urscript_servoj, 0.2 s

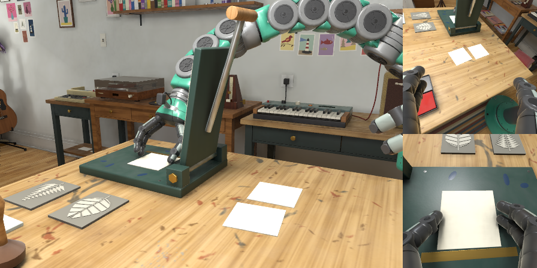R joints 4 19 5 14 38 18 2, 871 -176 44, 44 48 -76, 80 -59 9, 80, tips 0 -50 146, 12 47 147, -12 48 147. L joints 12 5 27 21 2 27 0, 556 308 230, 29 -75 -59, -89 -44 12, 126, tips 0 75 145, 12 -74 147, -12 -74 147. Camera 837 637 308, -10 -96 -26, -99 10 -1
servoj([0.0685, 0.3288, 0.0821, 0.2403, 0.6699, 0.3063, 0.0325]) # right
rq_move(92) # right
set_thumb([0.000, -0.050, 0.146]) # right
set_index([0.012, 0.047, 0.147]) # right
set_middle([-0.012, 0.048, 0.147]) # right
servoj([0.2097, 0.0950, 0.4706, 0.3589, 0.0422, 0.4699, 0.0071]) # left
rq_move(0) # left
set_thumb([0.000, 0.075, 0.145]) # left
set_index([0.012, -0.074, 0.147]) # left
set_middle([-0.012, -0.074, 0.147]) # left

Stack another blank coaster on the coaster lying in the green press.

rq_move(88) # right
set_thumb([0.000, -0.051, 0.146]) # right
set_index([0.012, 0.049, 0.146]) # right
set_middle([-0.012, 0.049, 0.147]) # right
